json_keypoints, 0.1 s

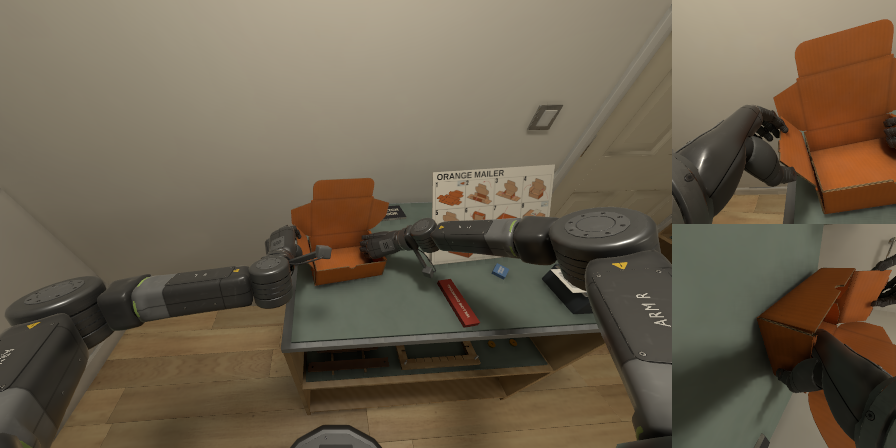R 630 -130 837, 74 9 -66, -27 95 -18, 4, tips 15 45 123, 20 65 123, 4 62 124, -12 61 121, -28 66 109. L 522 98 952, 52 -19 -83, -83 -36 -43, 54, tips 13 -12 124, 22 -80 125, 4 -80 126, -12 -81 122, -27 -83 109. Base. Head 0 38. Camera 94 -1 1397, 76 0 -64, 0 -100 0
{"right": {"points": [541.5, -140.9, 917.0, 633.7, -141.1, 839.4, 627.2, -118.8, 835.2], "thumb": [14.7, 44.9, 122.7], "index": [20.4, 65.1, 123.4], "middle": [3.8, 62.0, 124.1], "ring": [-12.2, 60.6, 121.1], "little": [-27.8, 66.0, 109.1]}, "left": {"points": [460.6, 121.5, 1051.8, 491.8, 85.0, 935.8, 553.1, 111.4, 967.5], "thumb": [13.0, -11.5, 123.6], "index": [21.7, -80.3, 125.2], "middle": [4.1, -80.4, 125.5], "ring": [-12.5, -81.2, 121.6], "little": [-27.4, -82.9, 109.1]}, "base": [0.0, 0.0, 0.000], "head": [-0.002, 0.664]}

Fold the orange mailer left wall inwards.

{"right": {"points": [537.5, -139.8, 906.6, 629.5, -137.8, 829.0, 623.9, -119.0, 825.4], "thumb": [19.8, 77.0, 103.3], "index": [20.5, 54.4, 121.0], "middle": [4.9, 53.6, 120.9], "ring": [-12.2, 63.6, 121.1], "little": [-27.7, 65.8, 109.1]}, "left": {"points": [453.6, 132.0, 1045.4, 499.2, 101.1, 935.0, 545.8, 119.7, 964.3], "thumb": [37.0, -23.5, 122.6], "index": [13.8, -77.4, 124.4], "middle": [4.0, -80.9, 125.5], "ring": [-12.5, -81.3, 121.7], "little": [-27.5, -83.0, 109.1]}, "base": [0.0, 0.1, 0.000], "head": [-0.003, 0.663]}
